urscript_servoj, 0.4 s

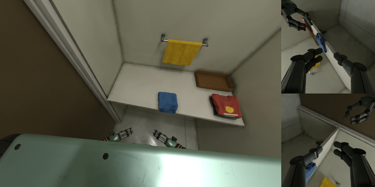R joints -45 7 104 96 -45 -141, 256 -98 73, 58 73 -36, -18 55 82, 28, tips 0 -23 146, 12 22 146, -12 22 147. L joints -45 7 103 97 -45 -141, 255 105 71, 58 -73 -36, 17 53 -83, 28, tips 0 23 145, 12 -22 146, -12 -22 147. Torso joints 842. Base. Head 5 57. Camera 114 12 791, 55 4 -84, 9 -100 0
servoj([-0.7768, 0.1244, 1.8106, 1.6740, -0.7901, -2.4671]) # right
rq_move(198) # right
set_thumb([0.000, -0.023, 0.146]) # right
set_index([0.012, 0.022, 0.146]) # right
set_middle([-0.012, 0.022, 0.147]) # right
servoj([-0.7771, 0.1299, 1.8047, 1.6873, -0.7894, -2.4639]) # left
rq_move(198) # left
set_thumb([0.000, 0.023, 0.145]) # left
set_index([0.012, -0.022, 0.146]) # left
set_middle([-0.012, -0.022, 0.147]) # left
set_torso([0.842])
set_base([0.000, 0.000, 0.0000])
set_head([0.0870, 0.9946])

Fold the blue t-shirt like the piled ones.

servoj([-0.7801, 0.1219, 1.8134, 1.6714, -0.7909, -2.4693]) # right
set_thumb([0.000, -0.024, 0.146]) # right
servoj([-0.7799, 0.1330, 1.8048, 1.6949, -0.7890, -2.4693]) # left
set_thumb([0.000, 0.024, 0.145]) # left
set_middle([-0.012, -0.022, 0.146]) # left
set_base([0.001, -0.001, -0.0001])
